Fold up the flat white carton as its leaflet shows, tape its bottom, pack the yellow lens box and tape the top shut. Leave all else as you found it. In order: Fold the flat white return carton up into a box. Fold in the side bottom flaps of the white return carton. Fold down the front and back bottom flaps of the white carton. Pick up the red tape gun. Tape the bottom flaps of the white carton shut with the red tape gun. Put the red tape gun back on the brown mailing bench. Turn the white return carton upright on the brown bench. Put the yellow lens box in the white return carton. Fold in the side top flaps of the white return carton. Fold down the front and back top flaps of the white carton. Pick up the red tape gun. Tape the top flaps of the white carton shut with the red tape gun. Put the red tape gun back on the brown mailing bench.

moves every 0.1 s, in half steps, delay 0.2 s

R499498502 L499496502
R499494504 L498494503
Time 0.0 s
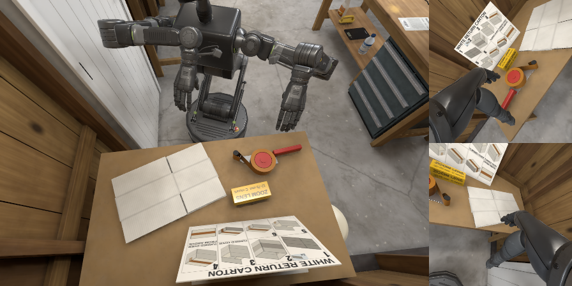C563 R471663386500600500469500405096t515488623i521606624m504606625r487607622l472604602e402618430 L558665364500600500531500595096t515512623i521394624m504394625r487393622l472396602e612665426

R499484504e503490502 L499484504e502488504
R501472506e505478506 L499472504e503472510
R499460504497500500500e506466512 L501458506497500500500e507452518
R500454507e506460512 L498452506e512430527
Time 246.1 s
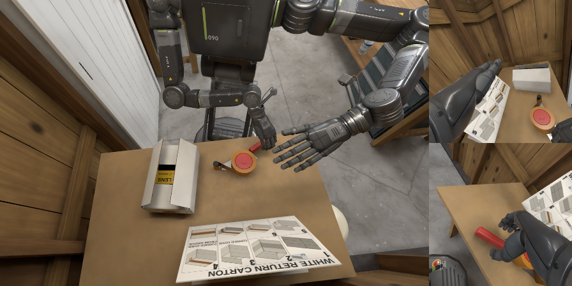C563 R547701358500600500557500418060t515509624i521584625m504585625r488585622l473587609e455662390 L550633316451587507575538554030t556396575i527357597m504347602r482355597l460377585e639597385

hold
R497540500t500503500i500497500m500497500r500497500l500497500
R497574500t500505500i500495500m500495500r500495500l500495500 L497500500
R496576502i500495500
R497546500i500498500m500499500r500496500
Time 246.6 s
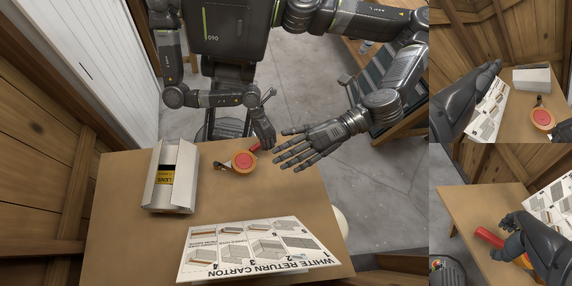C563 R547706358499600500557500418058t515510624i521583625m504584625r488584622l473585609e454664392 L550633316451587507575538554030t556396575i527357597m504347602r482355597l460377585e639597385

R496522502t501514499i500493500m500497500r500498500
Rt500502500i500499500m500499500
Rt501511499i500493500m500495500
Rt499494500i500503500m500499500
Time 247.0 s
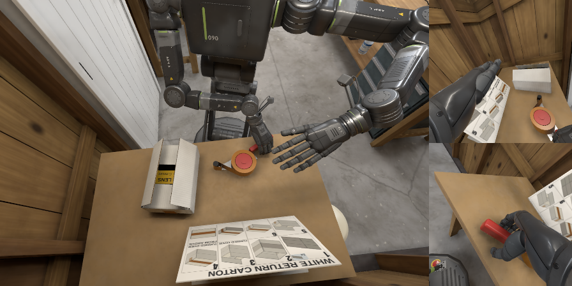C563 R547715358500600500557500418044t515519624i521577625m504580625r488579622l473582609e454665394 L550633316451587507575538554030t556396575i527357597m504347602r482355597l460377585e639597385

hold
Rt499501500i500496500m500496500r500495500l500495500
R500500500t500504500i500496500
Rt500504500m500495500r500495500l500495500
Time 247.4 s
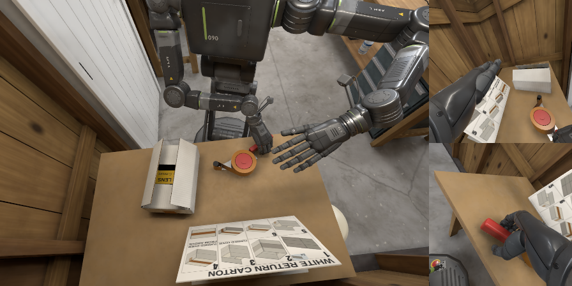C563 R547715358500600500557500418046t515517624i521578625m504578625r488579622l473582609e454665395 L550633316451587507575538554030t556396575i527357597m504347602r482355597l460377585e639597385

Rt500503500i500495500m500495500r500495500l500495500
Rt500503500m500495500r500494500l500495500
Rm500495500l500495500
Rt500503500i500495500m500495500r500494500l500495500
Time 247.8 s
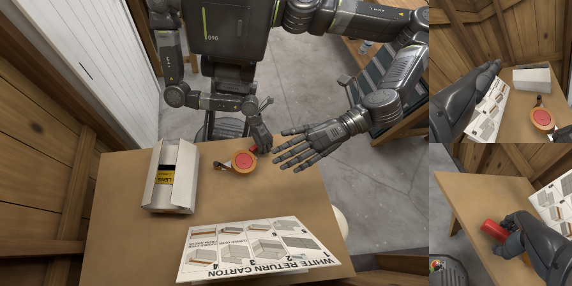C563 R547715358500600500557500418035t515522624i521573625m504571625r488572622l472575609e455665395 L550633316451587507575538554030t556396575i527357597m504347602r482355597l460377585e639597385

Rt500503500i500495500m500495500r500494500l500495500
Ri500495500m500495500r500494500l500495500
Rt500503500i500494500m500495500r500494500l500495500
Rt500503500i500494500m500495500r500499500l500495500
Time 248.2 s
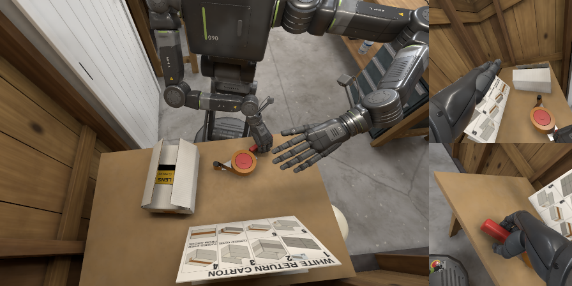C563 R547715358500600500557500418026t515526624i521569626m504565625r488565622l472568609e455665395 L550633316451587507575538554030t556396575i527357597m504347602r482355597l460377585e639597385

Rt500503501i500494500m500495500l500495500
Rt500501500i500493499m500498500l500495500
Rt500499500i500493499m500500499l500495500
Ri500493500l501500500
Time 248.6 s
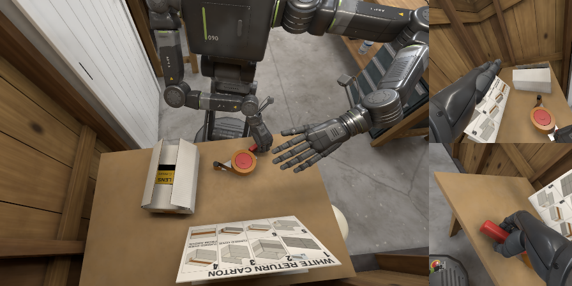C563 R547715358500600500557500418020t515528625i521563626m504561626r488563622l472562609e455665395 L550633316451587507575538554030t556396575i527357597m504347602r482355597l460377585e639597385

Rt500507498i500498499m500497499r500498499l501499500
Rt502523494i500493497m500494498r500497499l501499500
Rt504535487i499486494m500491497r500495498
Rt504535485i499483493m500490496l500497499
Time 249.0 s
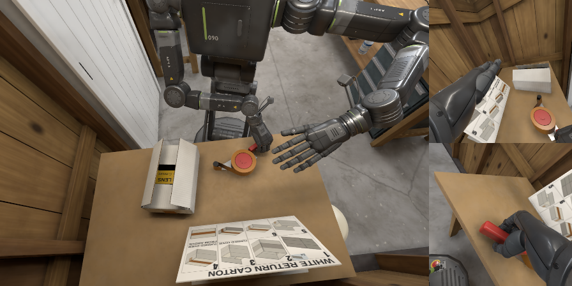C563 R547715358500600500557500418018t515527624i521559626m504560625r488563622l473561609e455665395 L550633316451587507575538554030t556396575i527357597m504347602r482355597l460377585e639597385

Rt503532486i499482493m500489496r500495499l500496499
Ri499481492
Rt501518492l501494499
Ri499485494r500498500l502494498
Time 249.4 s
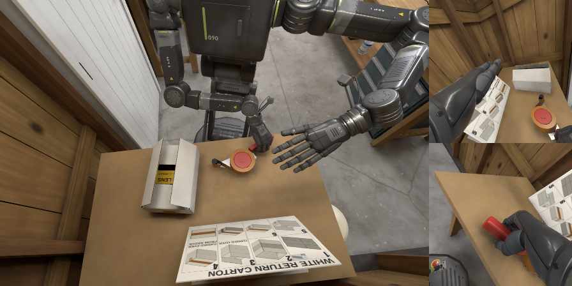C563 R547715358499600500557500418000t517543620i521555624m504551622r488559620l472561609e455665395 L550633316451587507575538554030t556396575i527357597m504347602r482355597l460377585e639597385

R497496500501500498500l502494498
R497492500506500492500t501518492m500498500r500498500l502494498
R497488498510500487500t500519492i498485494l502495499
R495484496511500483500r500498500e479496494
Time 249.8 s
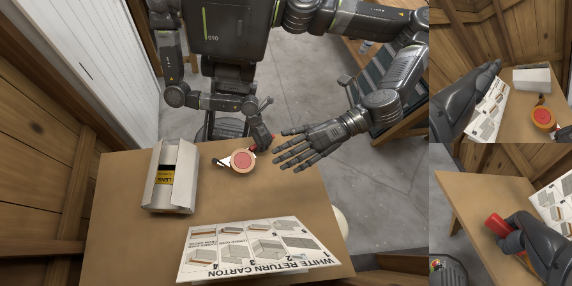C563 R547715358500600500557500418000t517542620i522554624m504549621r488556620l473560609e454665395 L550633316451587507575538554030t556396575i527357597m504347602r482355597l460377585e639597385

R494482498512500481500i498484494e475496493
R492482497515502481500i499483493m500498499r500498500
R494484498515502481500
hold
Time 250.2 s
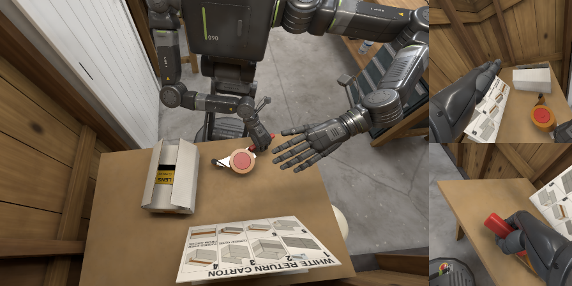C563 R546712358511599508557500418000t517542621i522554624m504548622r488554620l473559609e449665394 L550633316451587507575538554030t556396575i527357597m504347602r482355597l460377585e639597385

Rt498521491r500498499
R500498500501498498500
Rl501495498
hold
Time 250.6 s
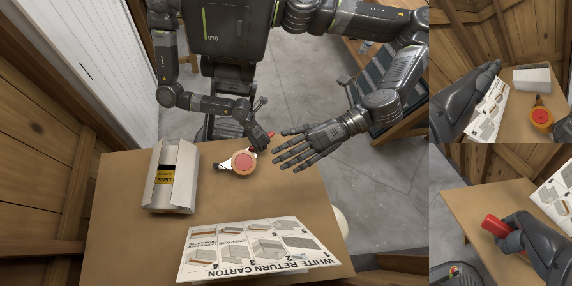C563 R546711358518598513556500417000t518542621i528552624m504546621r488553620l475560609e447665394 L550633316451587507575538554030t556396575i527357597m504347602r482355597l460377585e639597385

hold
Rt510486500i495493496m501492493r502488493l500500501
Rt511474503m501488491l499500501
Rt510465504m501489491r502488492l498500501
Rt508466501i498497498m500490490r502489491l499500500
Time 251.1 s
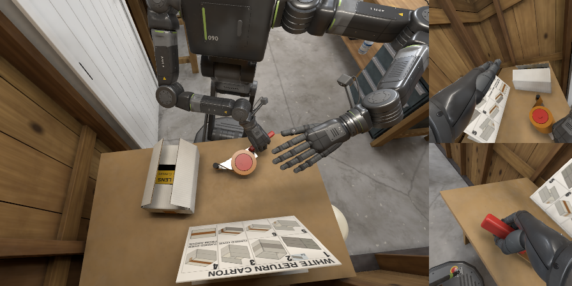C563 R546711358518597513557501418000t521537622i525549622m505542617r489546617l475559609e447665394 L550633316451587507575538554030t556396575i527357597m504347602r482355597l460377585e639597385

Rt509477499m500490489r501490491l501500500
Rt509484498m499491490r501491492
Rt506488498i500499500m499492489
Rt507493498m500492488l501500499
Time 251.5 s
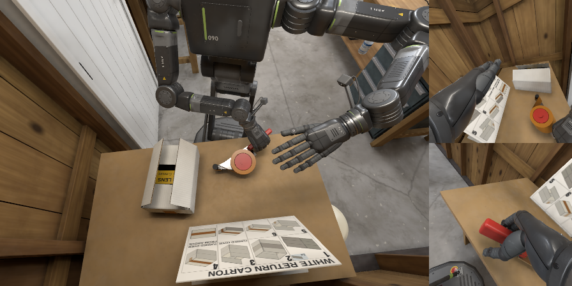C563 R546711358518597513557500418023t534499624i522544619m505529605r491533606l474559609e447665394 L550633316451587507575538554030t556396575i527357597m504347602r482355597l460377585e639597385

Rt511497497m501494489r500497497
Rt512500497
Rt510501498
Rt506502498
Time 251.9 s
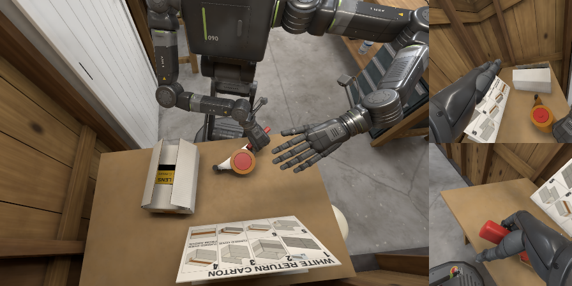C563 R546711358518597513557500418028t544490621i522544619m505523596r491528602l475559609e447665394 L550633316451587507575538554030t556396575i527357597m504347602r482355597l460377585e639597385

hold
Rt503503499i498497497m500502498r501497494l499498501
Rt503501499i498495496r501494491
Rt503500499i498495496r501495492
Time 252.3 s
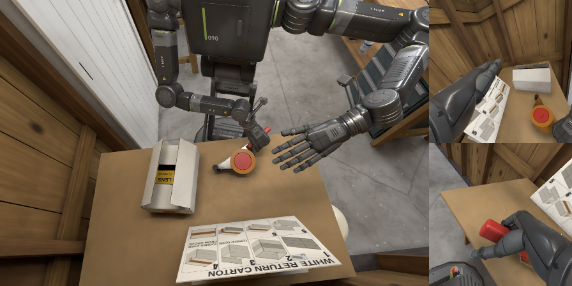C563 R546711358519597513557500418026t553492619i522544619m505522594r491527601l475559608e447665394 L550633316451587507575538554030t556396575i527357597m504347602r482355597l460377585e639597385

Rt504498499i499495496m500501499r501497493
Rt503497498i499496496m500501499r501497492
Rt503498498r502496492
Rt503499498i500498497m500501499r502496491
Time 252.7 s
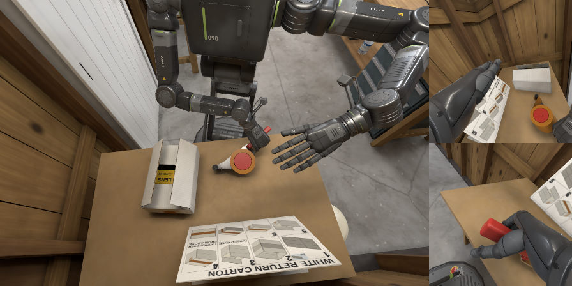C563 R546711358519597513557500418025t557491618i520537614m505525593r492524593l474557609e447665394 L550633316451587507575538554030t556396575i527357597m504347602r482355597l460377585e639597385

Rt503501499i500498497m500502499r501496490
Rt503502500i500498497
Rt503509502i500499497
hold
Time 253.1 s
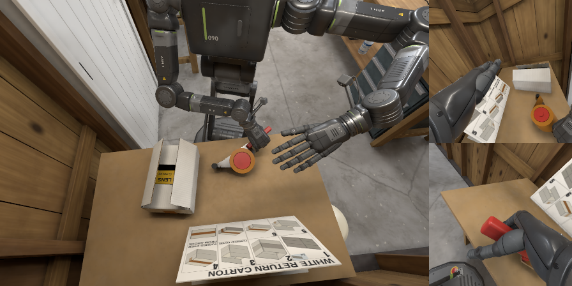C563 R547711358519597513557500418026t561489615i519534610m505526591r493522587l474557609e447665394 L550633316451587507575538554030t556396575i527357597m504347602r482355597l460377585e639597385

hold
Rt513496491i500500497m500501496r499502498l498500500
Rt512495492i499498496m500500495
Rt510494492i499498496m500500495
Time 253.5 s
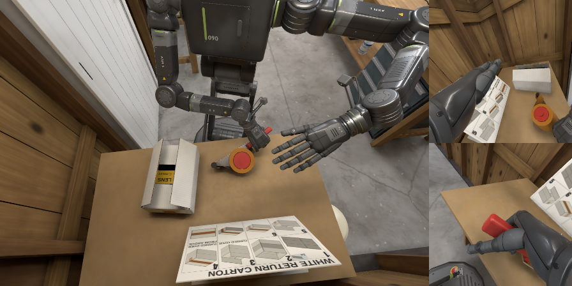C563 R546711358519597513557500418018t564497617i519533607m505527591r493521585l474557609e447665394 L550633316451587507575538554030t556396575i527357597m504347602r482355597l460377585e639597385

Rt509494492i500498495m500500495
Rt510496491m500501495r500501498
Rt512500491i500499496m500501495
Rt507507497i500499496m500501496r499501499
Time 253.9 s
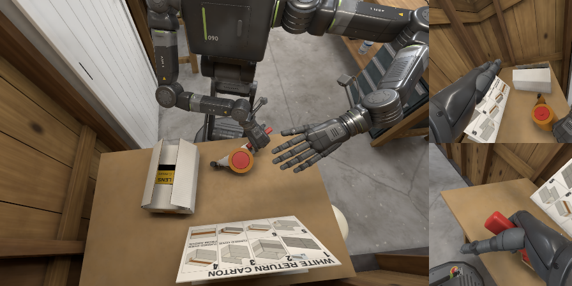C563 R546711358518597513557500418025t578489606i519531601m505527584r492523584l472557609e447665394 L550633316451587507575538554030t556396575i527357597m504347602r482355597l460377585e639597385

Rt503507500i500499496m500501495r499501499
Rt500506502i500499496m500501495
Ri500499495m500501494
Rm500501494
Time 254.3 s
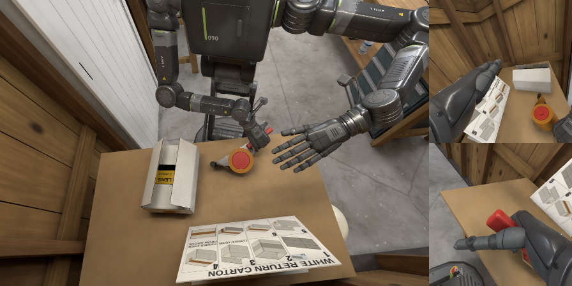C563 R546711358518597513557500418020t587494601i519530596m505529580r491525582l472557609e447665394 L550633316451587507575538554030t556396575i527357597m504347602r482355597l460377585e639597385

Ri500500496m500501494
Ri500500496m500501494
Rm500501495r501500494l505489496
Ri500500496
Ri500500496r501500494l505490495
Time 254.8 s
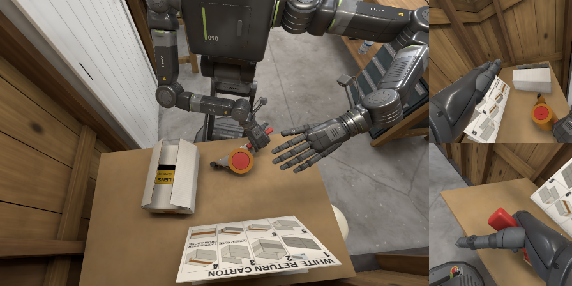C563 R546711358519597513557500418018t587497602i519529589m505530577r491525580l473555609e447665394 L550633316451587507575538554030t556396575i527357597m504347602r482355597l460377585e639597385

Ri500501496r500501495l505490494
Ri500501496r500501495l504490494
Ri500501496l504491493
Ri500501496l503491493
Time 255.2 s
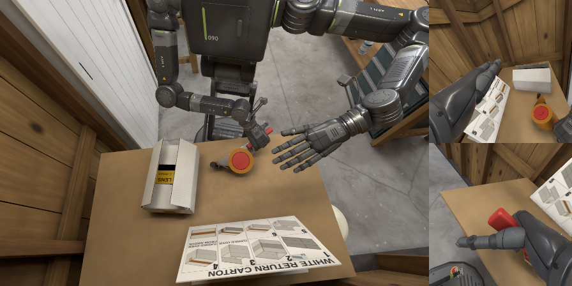C563 R546711358519597513557500418019t587496602i519530584m505530576r492526575l480541602e447665394 L550633316451587507575538554030t556396575i527357597m504347602r482355597l460377585e639597385

Ri500501496m500501496l503492493
Ri500501496l503494493
hold
hold
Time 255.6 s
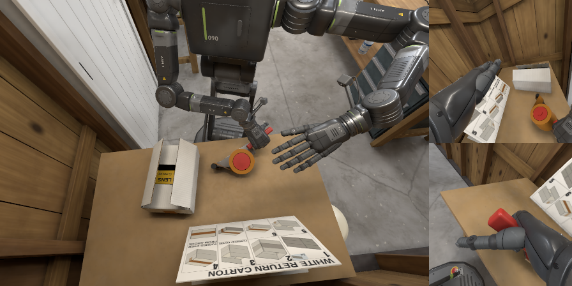C563 R546711358519597513557500418019t587496601i519531579m505530575r492526574l481531594e447665394 L550633316451587507575538554030t556396575i527357597m504347602r482355597l460377585e639597385

Rt484502510i500502497m500503498r500502496l502502499
Rt485511512i500502497l503498495
Rt480527515i500502497
Rt477530511i500501496l503497494
Rt477535505i501501496m500501497l503498495
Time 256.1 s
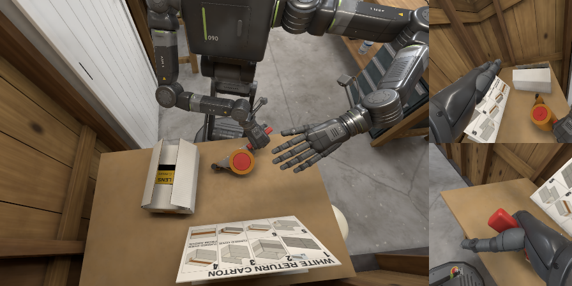C563 R546711358519597513557500418016t574502611i519533576m505531575r492527574l482530591e447665394 L550633316451587507575538554030t556396575i527357597m504347602r482355597l460377585e639597385

Rt474535499l503498495
Rt480534493m500502497l503498494
Rt489532487l503497493
Rt494530482
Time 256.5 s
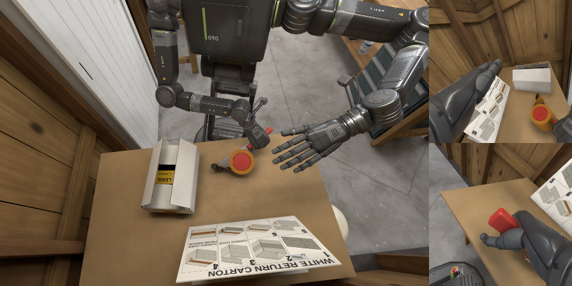C563 R547711358519597514557500418000t547537620i520534575m505532576r492527574l483528586e447665394 L550633316451587507575538554030t556396575i527357597m504347602r482355597l460377585e639597385

Rt495527482r500500495
Rt494525482l503498497
hold
hold
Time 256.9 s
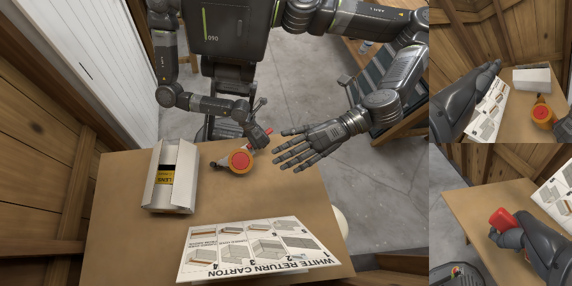C563 R546711358519597514557501418000t540557609i520535575m505533576r492527574l483527583e446665394 L550633316451587507575538554030t556396575i527357597m504347602r482355597l460377585e639597385

hold
hold
R496494502
hold
hold
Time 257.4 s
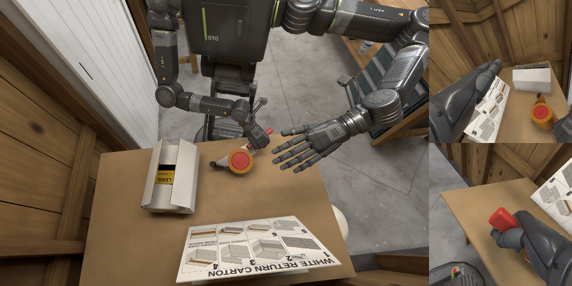C563 R546711358519597514557500418000t539560605i520535575m505533576r492527574l483527583e446665394 L550633316451587507575538554030t556396575i527357597m504347602r482355597l460377585e639597385

hold
R500458500
R500418500
R500392500
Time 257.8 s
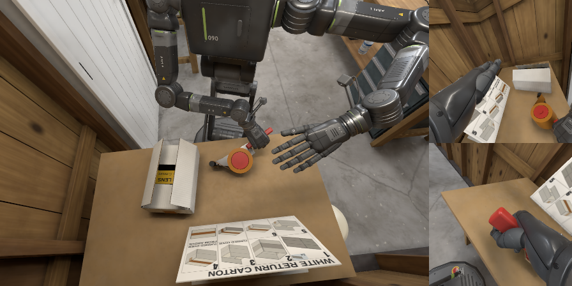C563 R546709358519597514557501418000t539560605i520535575m505533576r492527574l483527583e446664394 L550633316451587507575538554030t556396575i527357597m504347602r482355597l460377585e639597385

R497398500e510474465
R497430500e509480472
Re508488483
hold
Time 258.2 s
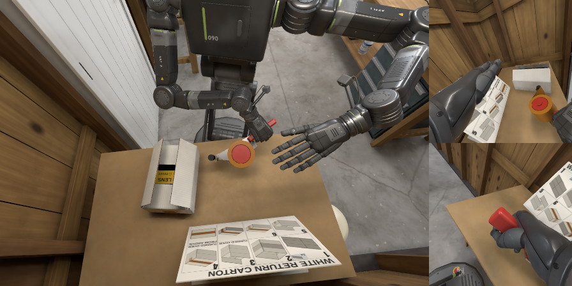C563 R546691358520597514557500418000t539561605i520535575m505533576r492527574l483527583e446660388 L550633316451587507575538554030t556396575i527357597m504347602r482355597l460377585e639597385

hold
R499496502498500503500
hold
R492482491488502503500
R482458471475508503500
R473440456462512504500
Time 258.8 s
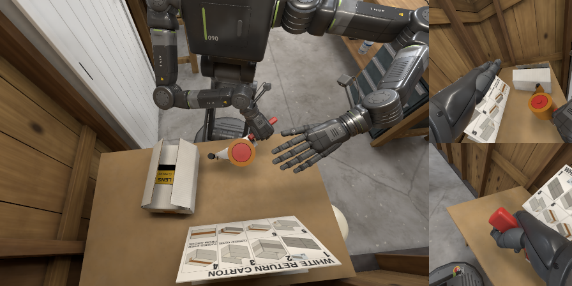C563 R546690358519597514557500418000t539561605i520535575m505533576r492527574l483527583e446660388 L550633316451587507575538554030t556396575i527357597m504347602r482355597l460377585e639597385

R469432451459514504500
R466434449459514501500
R464432442460514500500
R459432438460514497500e471484488
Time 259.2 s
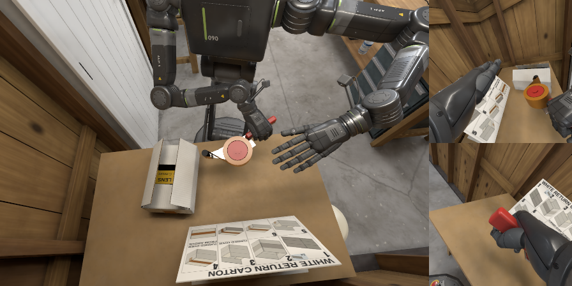C563 R541680349519598490550482416000t539561605i520535575m505533576r492527574l483527583e443658386 L550633316451587507575538554030t556396575i527357597m504347602r482355597l460377585e639597385

R456430433462514494500e467484490
R449432428462514491500e462486494
R446434429467512487500e460488500
R442436428468512486500e458488503
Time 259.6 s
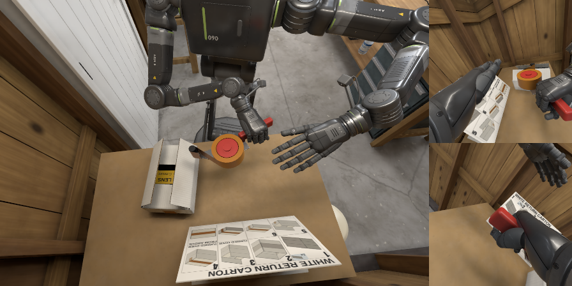C563 R534666335521591464541458419000t539561605i520535575m505533576r492527574l483526583e436656385 L550633316451587507575538554030t556396575i527357597m504347602r482355597l460377585e639597385

R440436427471512482500t504515489e459490504
R439442425473510482500l503499496e461492508
R434444424477508477500e461494511
R432446425479508474500l503499496e465494513
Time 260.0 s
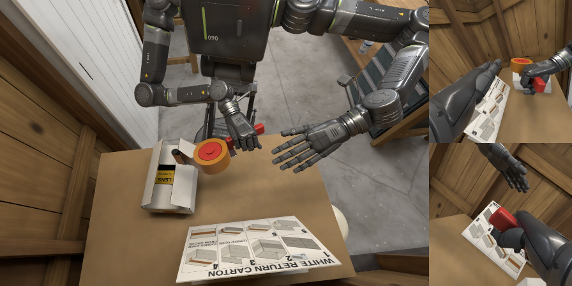C563 R523654319528578444528438427000t542562603i520535575m505533576r492527574l483526582e428654386 L550633316451587507575537554030t556396575i527357597m504347602r482355597l460377585e639597385

R430448424481508473500t498515489l503499496e470496512
R427448424484506472500t498516488e477496510 L498496503
R424450424486504469500e483500509
R423452426488502466500e488502509 L505486516494492498500
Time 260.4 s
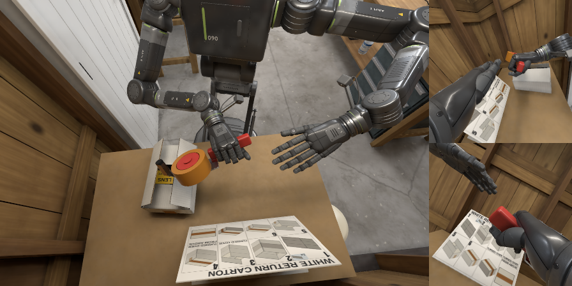C563 R510644303538564433511425434000t545564601i520535575m505533576r492527574l483525580e422653389 L550633316451587507575538554030t556396575i527357597m504347602r482355597l460377585e639597385

R424456429491502465500e496502505 L518466539486482495500
R424456434494502465500e503500500 L514452561483476489500
R425458437495500464500t500514489l503499497e509500495 L490450568485478481500
R425462440496498462500t501514489l503499496e510496490 L451464553491490475500
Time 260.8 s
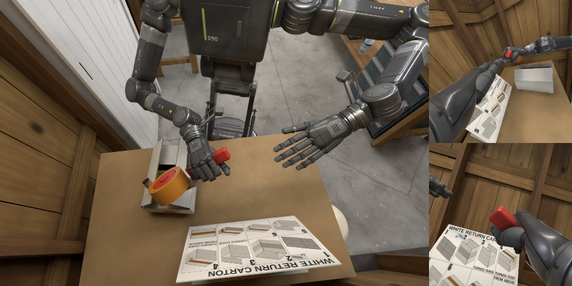C563 R496635288551548429491421439000t545566599i520535576m505533576r492527574l483525579e420654391 L552630319453588499572539558030t556396575i527357597m504347602r482355597l460377585e642595395

R427470441501496463500t501514489 L414484527502504474500
R432474448504494465500t500514489l503499496 L390504506514518475500
R437478451506492466500l503499496 L381518494519524479500e436516340
R439478458507490465500 L382526493518528483500e422508349
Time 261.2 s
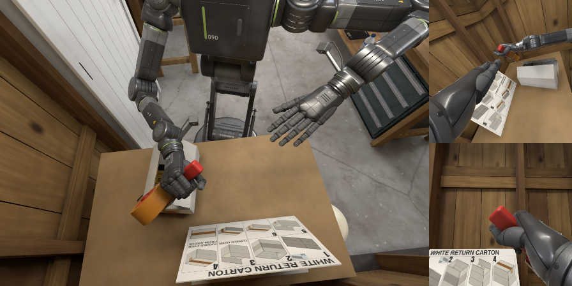C563 R482627276564532430471426440000t549566598i520535576m505533576r492527574l483524577e422653389 L542624329468594494575529559030t556396575i527357597m504347602r482355597l460377585e639596384

R443480469508488466500 L385530492517528485500e410506365
R447482480512486469500 L388532495516530489500e405514381
R454480487513482470500 L388532495515530494500
R459490491516480472500 L391540494514530495500
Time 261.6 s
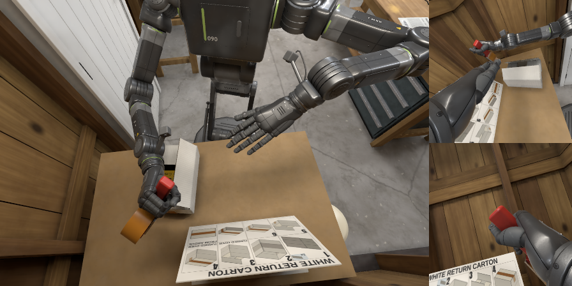C563 R471624268576517437458439433000t550567598i520535576m505533576r492527574l484523576e418647385 L520630327480597511588513547030t556396575i527357597m504347602r482355597l460377585e621597356

R464488495516478472500 L391542494511528499500
R469492501518478476500 L395546495508528503500
R477496513517474481500 L396548498505528506500
R483496519518472483500 L399550500501526508500e402540463
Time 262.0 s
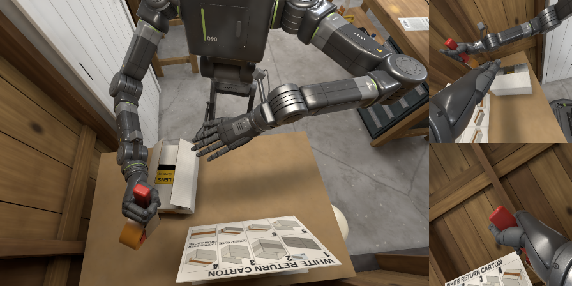C563 R464622266586506450457456421000t550567598i520535576m505533576r492527574l484523576e409638383 L498638326486596524596506528030t556396575i527357597m504347602r482355597l460377585e600603340

R486498522519470485500 L400554506499526512500e405542473
R489496517517476488500 L407556512491522518500
R494498511509486495500 L417558519483520525500
L435554526478514529500
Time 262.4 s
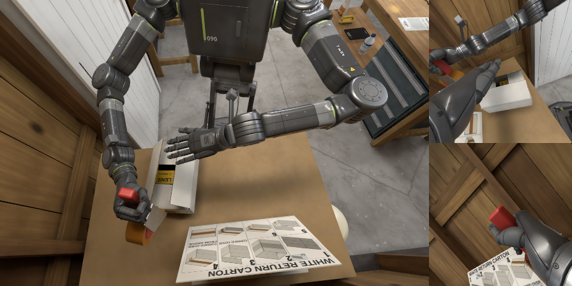C563 R461621270594498467468472410000t550567598i520535576m505533576r492527574l484523576e402627382 L478649326485595528599512510030t556396575i527357597m504347602r482355597l460377585e582612335

L454548530472508529500
L473540532470500530500
L482536534470498530500
L488528529477500523500
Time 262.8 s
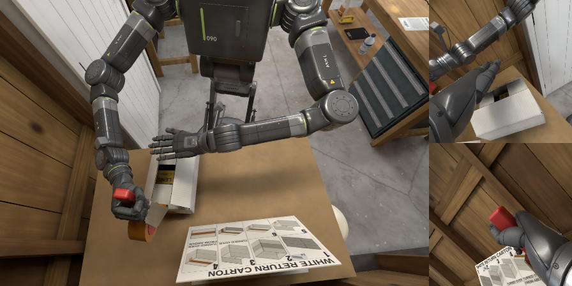C563 R460622271595497470471475408000t550567598i520535576m505533576r492527574l484523576e402626382 L465659330470594515595530498030t556396575i527357597m504347602r482355597l460377585e579623337

L494514518487500513500
hold
hold
hold
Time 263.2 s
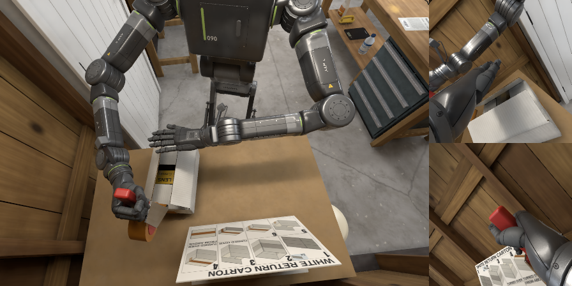C563 R460621271595497470471475408000t550567598i520535576m505533576r492527574l484523576e402626382 L462664334458591503590542494030t556396575i527357597m504347602r482355597l460377585e581628339

hold
hold
R504496505
R505496506 L505496504
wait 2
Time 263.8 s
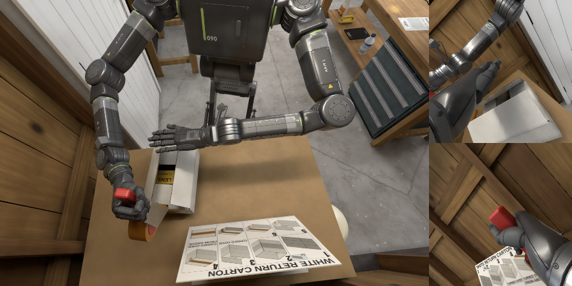C563 R460622271595497470471475408000t550567598i520535576m505533576r492527574l484523576e402626382 L462664334458591503590542494030t556396575i527357597m504347602r482355597l460377585e581627339

R503496502
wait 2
L496514502e491502498
L489542504e483516502
L484564505
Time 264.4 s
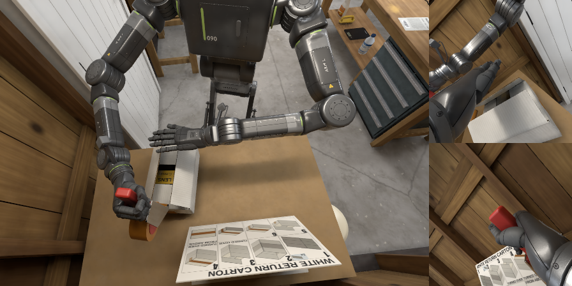C563 R461622271595497470471475408000t550567598i520535576m505533576r492527574l484523576e402626382 L462665334458591503590542494030t556396575i527357597m504347602r482355597l460377585e581627339

L481570505
L479570504
L479570504
L486562505
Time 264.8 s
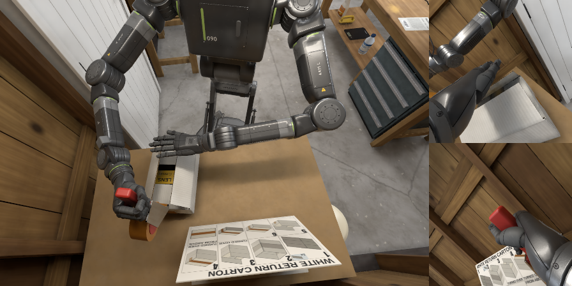C563 R461622271595497470471475408000t550567598i520535576m505533576r492527574l484523576e402626382 L458678334458591503591542494030t556396575i527357597m504347602r482355597l460377585e576634341

L495550504
L509544502
L527550501
L536558500
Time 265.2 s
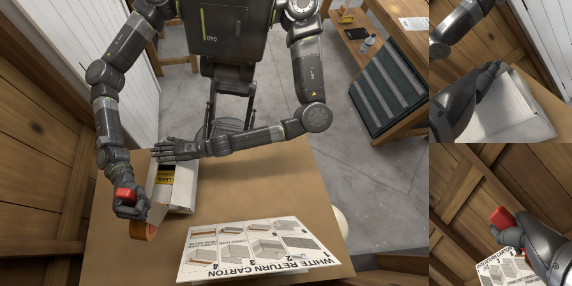C563 R461622271595497470471475408000t550567598i520535576m505533576r492527574l484523576e402626382 L456690335458591503590542494030t556396575i527357597m504347602r482355597l460377585e573641345

L538572499r500501501
L527570501498502499500i499502502
Rt496513491l503499497 L516560502
Rl503499496 L505546504i499502503
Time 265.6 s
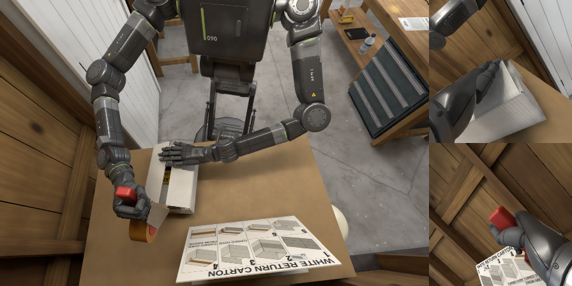C563 R461622271596497471471474408000t550567598i520535576m505533576r492527574l484523576e402627382 L462700334456590503590544495030t555395573i527355595m504346602r483354596l460377584e576648351

Rl503499495 L504544505r500502503
R499496502t497514490m500501497 L502538504i499504505r500503504l500502502
Rm500502497l502500496 Li500503503m500502502
Lt501501502m500502503r500502502l500502502
